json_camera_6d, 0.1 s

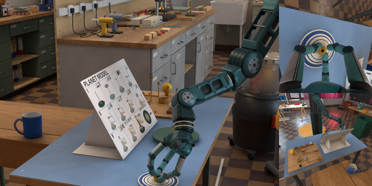R 52 249 1423, -57 82 6, -63 -48 61, 21, tips 0 -21 152, 11 7 149, -20 11 152. Base. Camera 647, 0 -96 -27
{"arm": {"position": [0.052, 0.249, 1.423], "rotation": [-0.529, -0.310, -0.790, -0.633, -0.476, 0.611], "gripper": 0.021, "thumb": [0.000, -0.021, 0.152], "index": [0.011, 0.007, 0.149], "middle": [-0.020, 0.011, 0.152]}, "base": [0.000, 0.000, 0.000]}

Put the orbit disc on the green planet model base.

{"arm": {"position": [0.053, 0.243, 1.421], "rotation": [-0.530, -0.307, -0.790, -0.633, -0.476, 0.610], "gripper": 0.006, "thumb": [0.000, -0.015, 0.150], "index": [0.011, 0.006, 0.149], "middle": [-0.011, 0.007, 0.148]}, "base": [0.000, 0.000, 0.000]}
